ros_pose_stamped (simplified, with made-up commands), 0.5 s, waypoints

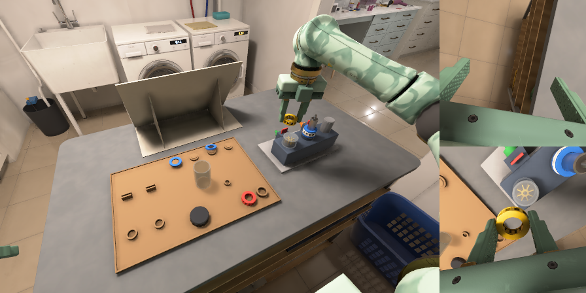R 500 -422 189, 0 2 -100, -43 -90 -1, 41. L 476 363 80, 42 0 -91, 0 -100 0, 110. Base. Head -25 44. Camera 161 -35 526, 65 -30 -70, -42 -91 0
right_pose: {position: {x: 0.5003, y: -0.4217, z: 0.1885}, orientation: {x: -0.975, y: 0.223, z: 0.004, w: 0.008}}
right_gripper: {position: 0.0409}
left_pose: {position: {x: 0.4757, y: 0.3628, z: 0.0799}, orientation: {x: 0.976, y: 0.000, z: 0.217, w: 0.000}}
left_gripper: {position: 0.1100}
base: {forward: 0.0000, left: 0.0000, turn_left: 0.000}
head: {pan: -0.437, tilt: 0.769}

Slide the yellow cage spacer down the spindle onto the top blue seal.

right_pose: {position: {x: 0.4992, y: -0.5296, z: 0.1971}, orientation: {x: -0.967, y: 0.253, z: -0.001, w: 0.006}}
right_gripper: {position: 0.0332}
left_pose: {position: {x: 0.4755, y: 0.3634, z: 0.0794}, orientation: {x: 0.976, y: -0.001, z: 0.218, w: 0.001}}
base: {forward: 0.0000, left: 0.0001, turn_left: 0.000}
